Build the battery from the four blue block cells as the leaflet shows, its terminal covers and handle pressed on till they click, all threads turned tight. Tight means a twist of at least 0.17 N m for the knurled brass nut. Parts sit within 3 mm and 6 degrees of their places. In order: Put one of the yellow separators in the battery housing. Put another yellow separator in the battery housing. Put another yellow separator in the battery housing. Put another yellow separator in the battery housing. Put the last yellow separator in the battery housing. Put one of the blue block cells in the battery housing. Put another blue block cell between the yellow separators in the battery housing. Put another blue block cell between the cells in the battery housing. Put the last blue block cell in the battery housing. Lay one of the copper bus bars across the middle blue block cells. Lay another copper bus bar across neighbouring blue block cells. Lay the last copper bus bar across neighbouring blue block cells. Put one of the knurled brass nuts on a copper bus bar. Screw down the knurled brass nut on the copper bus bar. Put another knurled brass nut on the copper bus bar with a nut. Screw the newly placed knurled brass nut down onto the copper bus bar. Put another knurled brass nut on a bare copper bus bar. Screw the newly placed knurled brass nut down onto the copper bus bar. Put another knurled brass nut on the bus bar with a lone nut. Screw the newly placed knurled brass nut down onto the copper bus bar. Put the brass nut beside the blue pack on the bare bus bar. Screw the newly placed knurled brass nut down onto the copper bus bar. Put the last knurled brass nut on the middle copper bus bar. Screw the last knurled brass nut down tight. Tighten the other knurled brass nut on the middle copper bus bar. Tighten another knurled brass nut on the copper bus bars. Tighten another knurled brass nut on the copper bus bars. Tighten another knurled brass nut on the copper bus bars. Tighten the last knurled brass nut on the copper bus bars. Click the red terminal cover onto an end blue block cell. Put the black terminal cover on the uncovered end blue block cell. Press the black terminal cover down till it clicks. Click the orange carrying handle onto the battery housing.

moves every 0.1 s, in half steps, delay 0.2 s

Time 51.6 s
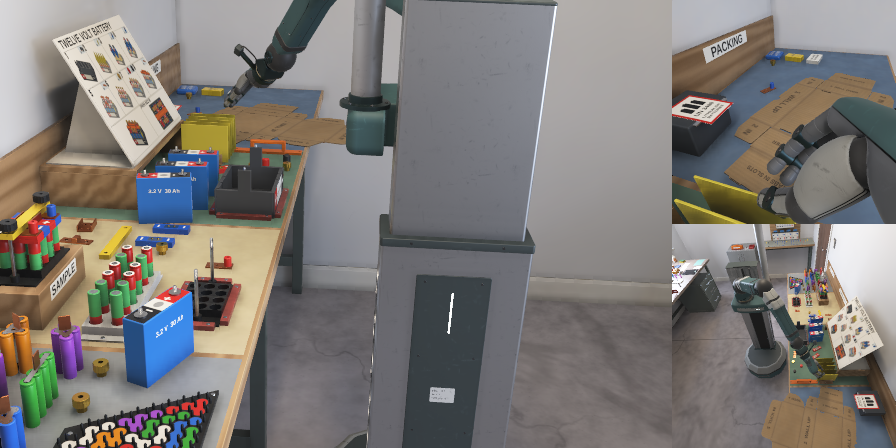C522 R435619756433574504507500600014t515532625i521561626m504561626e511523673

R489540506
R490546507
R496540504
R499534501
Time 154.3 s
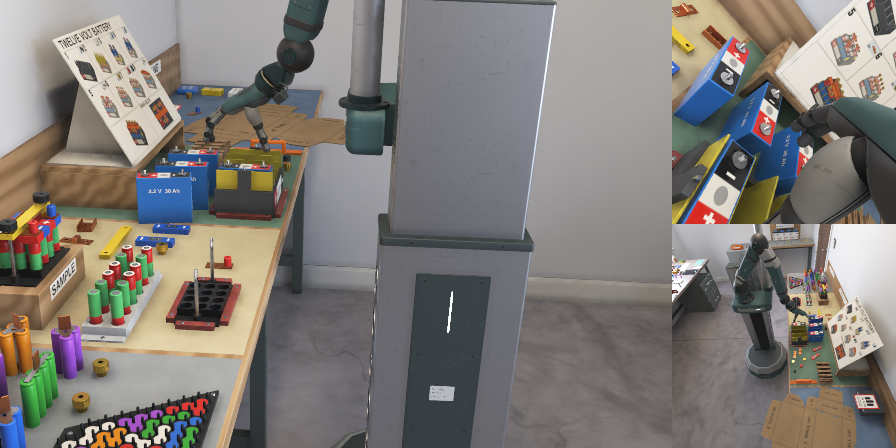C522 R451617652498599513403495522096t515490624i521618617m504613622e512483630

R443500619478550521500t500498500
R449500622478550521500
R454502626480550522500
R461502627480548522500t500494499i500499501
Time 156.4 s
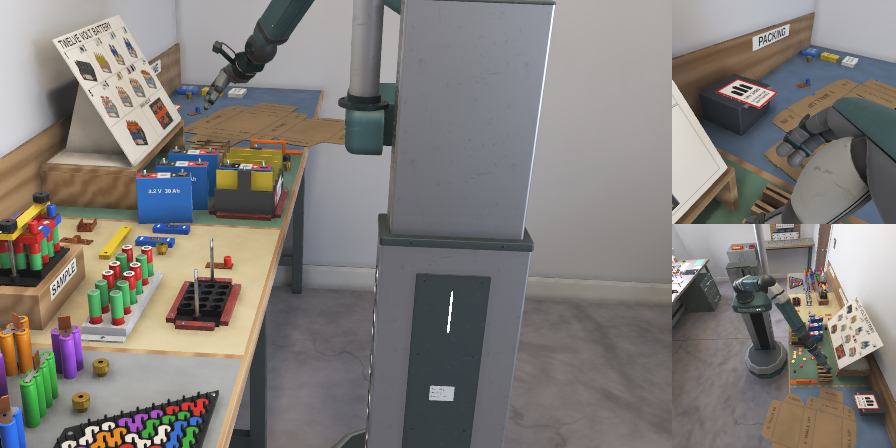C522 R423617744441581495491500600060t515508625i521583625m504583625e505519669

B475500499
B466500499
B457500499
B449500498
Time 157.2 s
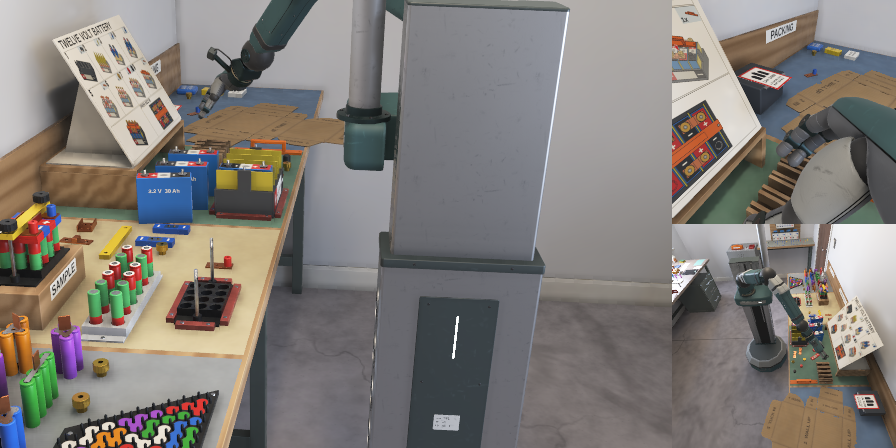C522 R423617719441581495492500600060t515509625i521584625m504584625e505520644

B429500497
B429500498
B432500498
B436500498
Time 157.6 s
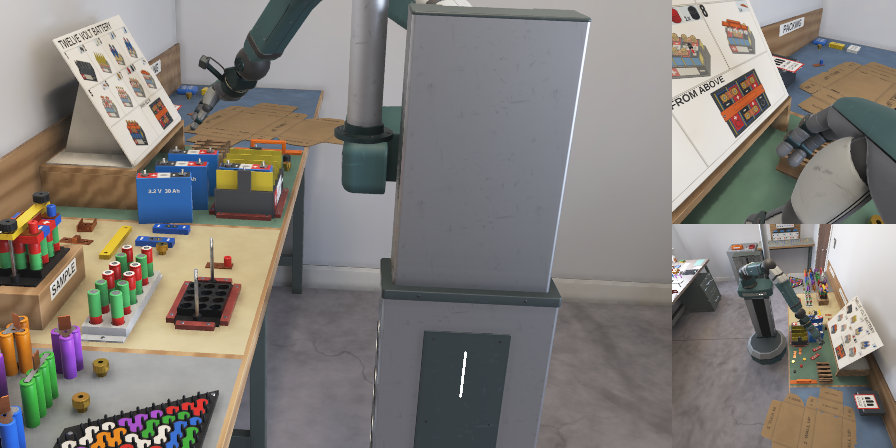C522 R423617691441581496492500600060t515509625i521584625m504584625e504520615

B441500498
B447500498
B455500498
B463500499
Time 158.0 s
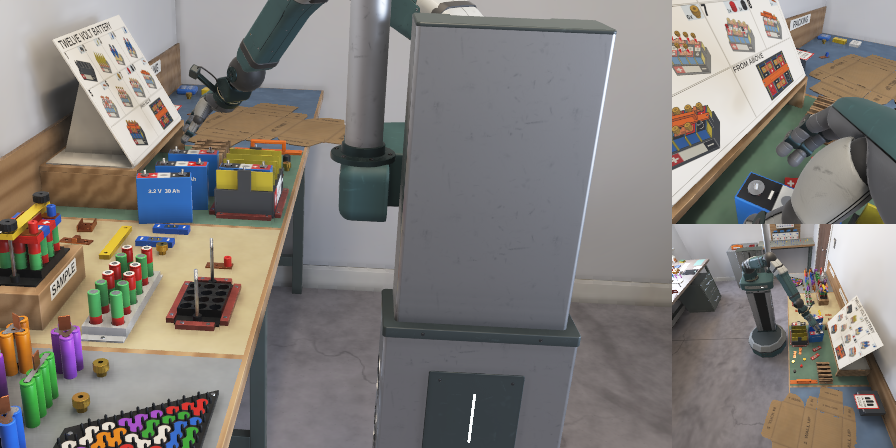C522 R422617665441581496493500600060t515509625i521584625m504584625e503520588

B473500499
B483500499
B493500500
hold
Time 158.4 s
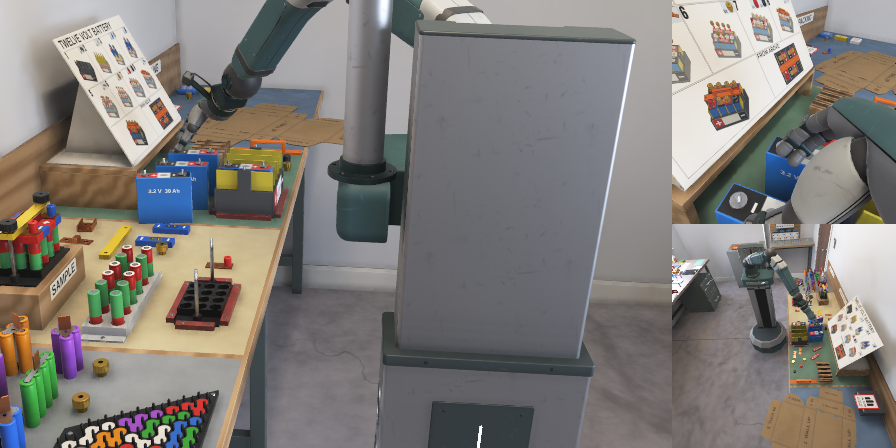C522 R422617649441581496493500600060t515509625i521584625m504584625e502520572

hold
hold
hold
hold
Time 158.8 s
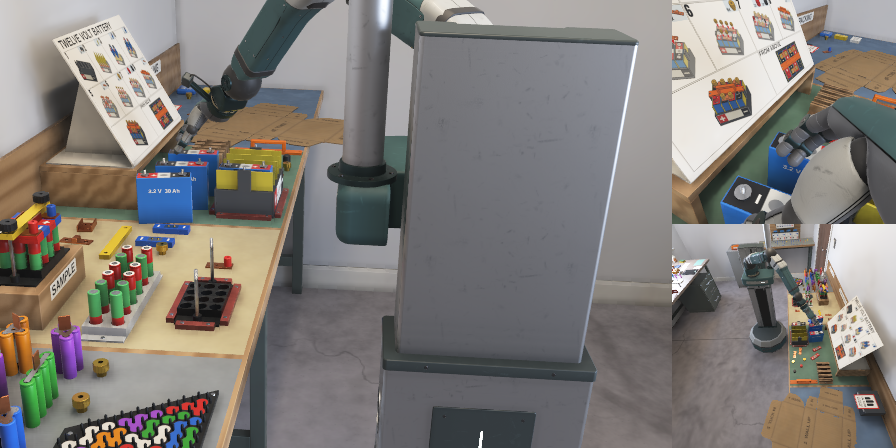C522 R422617648441581496494500600060t515509625i521584625m504584625e502520571

hold
R499522501
R496542504
R496536504
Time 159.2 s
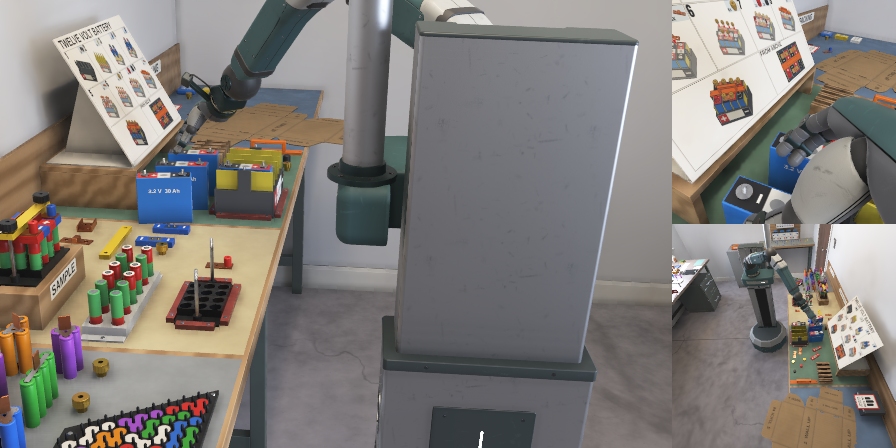C522 R422617647441581496493500600060t515509625i521584625m504584625e502520571

hold
hold
hold
R501512501
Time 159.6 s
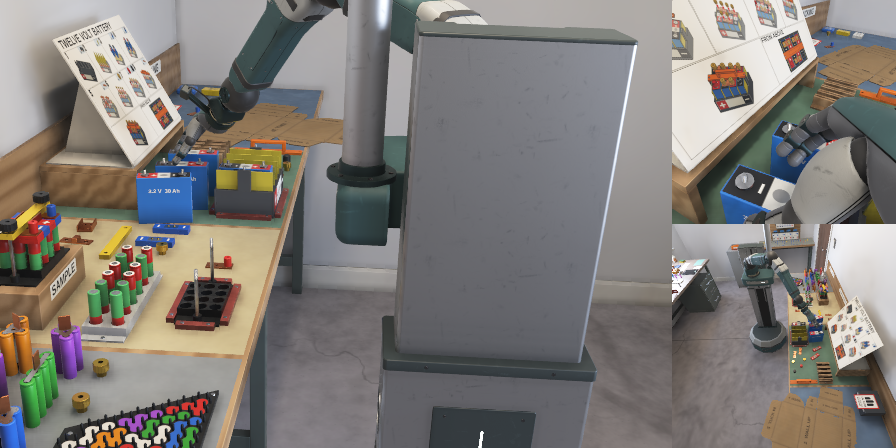C522 R421623648441581496493500600060t515509625i521584625m504584625e501524572

R501526501
R501532499
R501530499
R501526501
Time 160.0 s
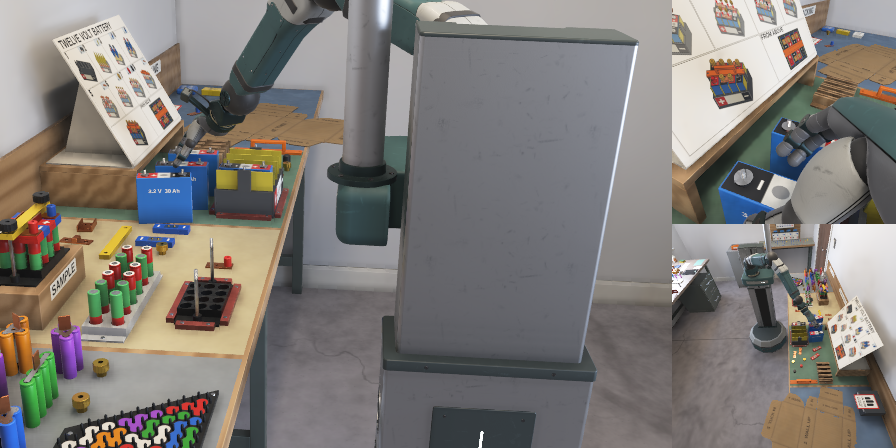C522 R421626648441581496493500600060t515509625i521584625m504584625e501526573

R501524501
R501514501
R501506499
hold
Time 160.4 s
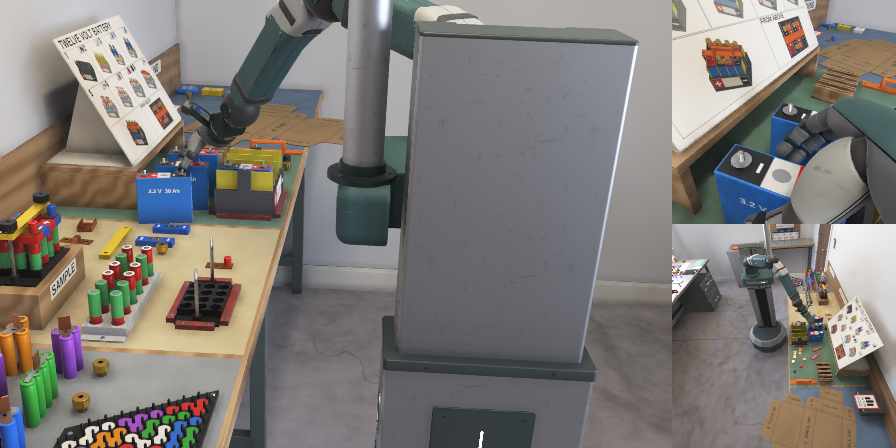C522 R422632648441581496493500600060t515509625i521584625m504584625e500531574

hold
Rt500504500i500495500m500495500
hold
Rt500504500i500495500m500495500
Rt500504500i500495500m500495500
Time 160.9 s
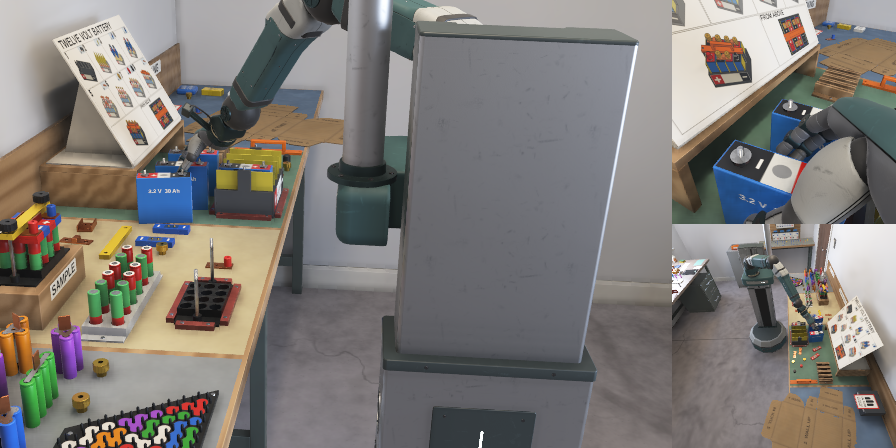C522 R422632648441581496493500600058t515510625i521583625m504583625e500531574

Rt500504500i500495500m500495500
Rt499504500i500495500m500495500
Rt499504500i500495500m500495500
Rt500505500i500495500m500495500
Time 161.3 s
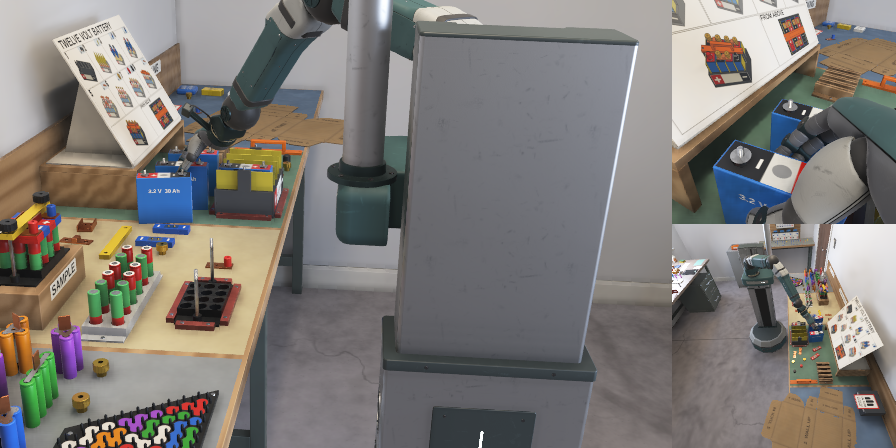C522 R422632648441581496493500600046t516515625i521576625m505576625e500531574

Rt500505500i500498500m500495500
R500500500t500505500i500501500m499500500
Rt500505500
Rt500505500
